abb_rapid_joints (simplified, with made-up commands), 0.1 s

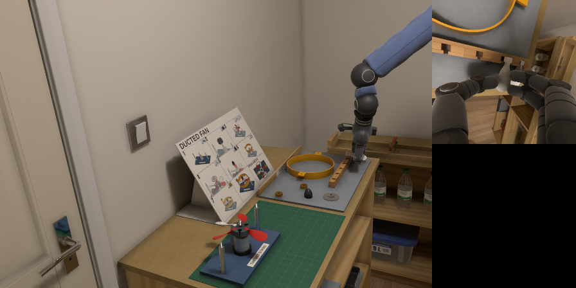R joints 89 81 -126 108 -56 -36 -160, 528 -734 49, 13 -39 -91, 4 -91 40, 16, tips 0 -21 159, 15 18 160, -15 17 160. Torso joints 921. Base. Camera 359 820 705, 42 -84 -35, -91 -41 -10
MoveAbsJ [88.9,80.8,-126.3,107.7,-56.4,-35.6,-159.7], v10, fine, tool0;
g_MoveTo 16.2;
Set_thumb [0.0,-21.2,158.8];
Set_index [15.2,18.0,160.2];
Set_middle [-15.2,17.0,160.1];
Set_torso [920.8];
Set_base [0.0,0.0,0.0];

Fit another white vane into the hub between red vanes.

MoveAbsJ [90.2,82.0,-125.1,109.0,-59.3,-35.6,-159.2], v80, fine, tool0;
g_MoveTo 1.3;
Set_thumb [0.0,-16.2,156.5];
Set_index [15.2,13.5,158.6];
Set_middle [-15.2,13.5,158.4];
